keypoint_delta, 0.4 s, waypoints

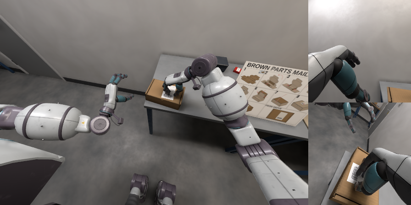R 110 508 397, 6 100 0, -92 5 39, 22, tips 21 36 153, 30 76 154, 6 80 154. L -153 449 398, 48 43 76, 30 74 -61, 97, tips 21 1 153, 30 -116 155, 5 -116 154. Base. Camera 1380, 0 84 54, 100 0 0

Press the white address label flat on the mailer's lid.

R494505484507499497498501500t500499500i500509502m499500501 L500500500499497503502504498t500500500i500501500m500501500 B500500500
